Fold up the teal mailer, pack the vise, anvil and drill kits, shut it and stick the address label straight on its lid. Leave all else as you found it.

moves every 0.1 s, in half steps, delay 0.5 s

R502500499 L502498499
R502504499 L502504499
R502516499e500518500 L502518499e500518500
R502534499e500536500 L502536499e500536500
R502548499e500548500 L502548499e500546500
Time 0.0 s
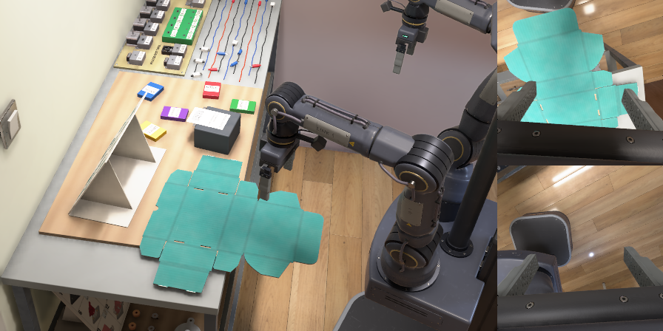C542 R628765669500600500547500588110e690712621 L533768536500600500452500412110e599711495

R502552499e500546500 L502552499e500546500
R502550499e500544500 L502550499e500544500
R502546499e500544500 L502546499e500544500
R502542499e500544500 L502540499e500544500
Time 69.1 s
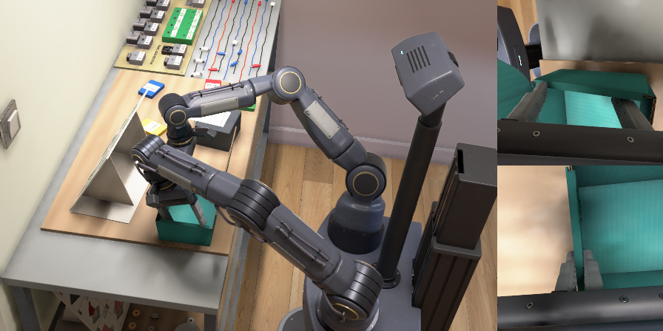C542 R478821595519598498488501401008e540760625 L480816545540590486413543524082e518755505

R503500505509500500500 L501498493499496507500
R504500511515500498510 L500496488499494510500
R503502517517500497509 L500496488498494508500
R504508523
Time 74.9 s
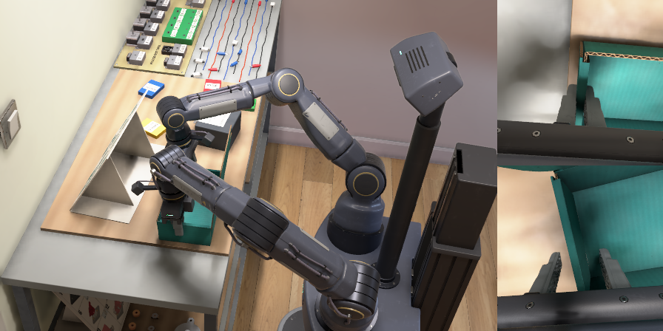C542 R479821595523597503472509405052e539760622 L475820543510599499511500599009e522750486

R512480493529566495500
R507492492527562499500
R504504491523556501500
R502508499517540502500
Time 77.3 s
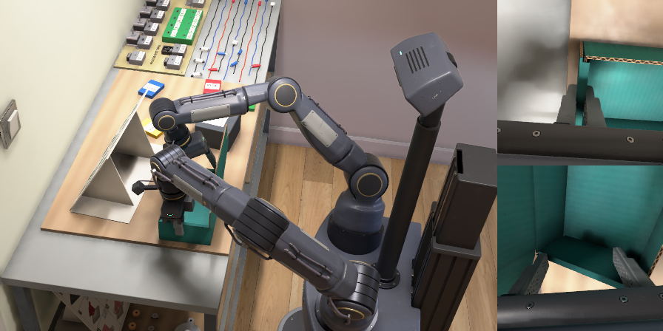C542 R486815593541591505410541484082e537758612 L476820543510599499511499599009e522751486

R517492635500524525500
R516490629500524525500
R510494577500514516500
R505496529
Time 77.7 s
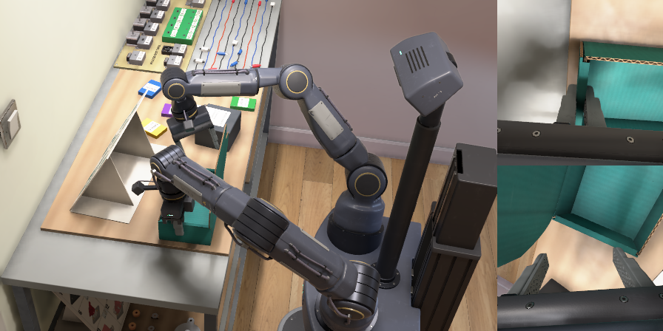C542 R486804605528596496408525469082e546752621 L476820543510599500511499599009e522750486

hold
hold
hold
hold
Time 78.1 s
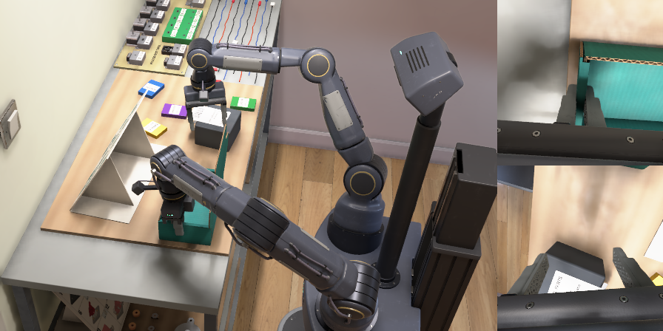C542 R489802632509599493401508485082e562746632 L476820543510599499511500599009e522750486

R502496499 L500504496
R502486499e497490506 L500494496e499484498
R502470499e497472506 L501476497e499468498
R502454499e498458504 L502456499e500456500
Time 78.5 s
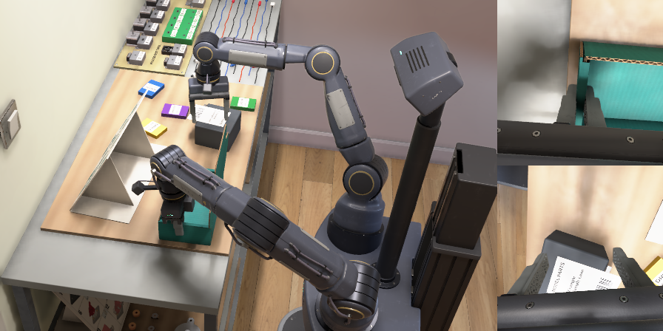C542 R489802636506600493401505487082e564746634 L476820543510599499511500599009e522750486

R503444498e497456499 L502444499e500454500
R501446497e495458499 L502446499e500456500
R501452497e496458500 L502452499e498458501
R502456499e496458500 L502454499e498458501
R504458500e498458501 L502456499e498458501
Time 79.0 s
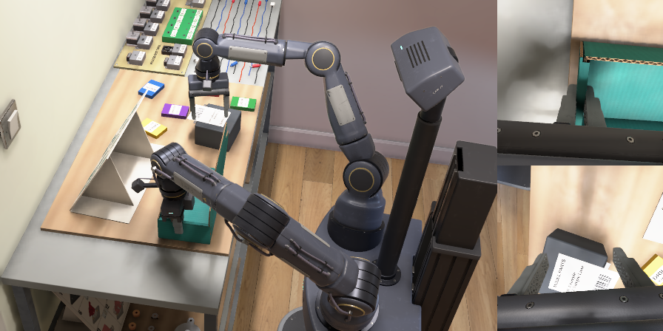C542 R489798636506600493401505487082e564743634 L475817543509600499511500599009e523747486

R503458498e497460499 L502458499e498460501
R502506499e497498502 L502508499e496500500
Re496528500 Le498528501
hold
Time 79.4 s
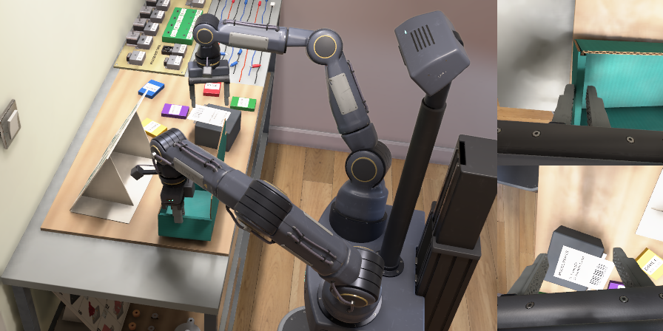C542 R489787636506600493401505487082e564734634 L475807542509600499511500599015e523738486

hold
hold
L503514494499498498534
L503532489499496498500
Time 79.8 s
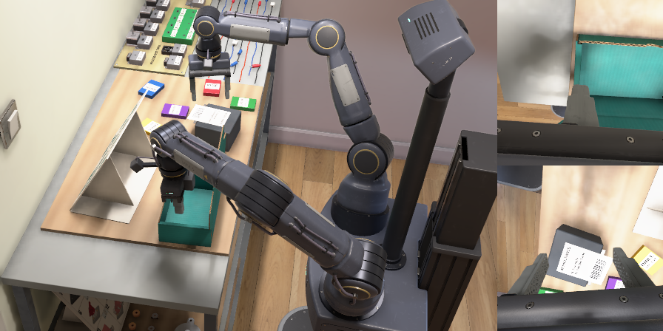C542 R490785636506600493401505487082e564727634 L476804542509600499511500599000e523731486

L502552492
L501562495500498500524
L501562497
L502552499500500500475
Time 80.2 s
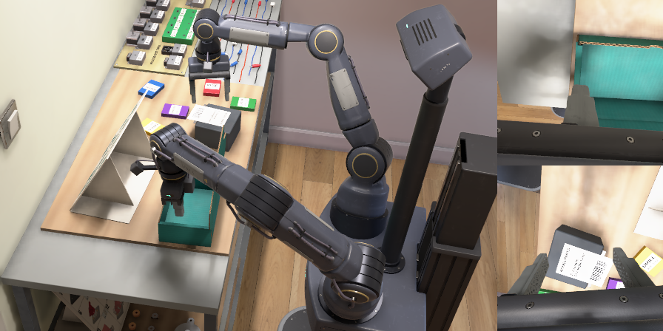C542 R489784636506600493401505487082e564730634 L475804543509600499511500599000e523734486

L503530498
hold
L502500499
hold
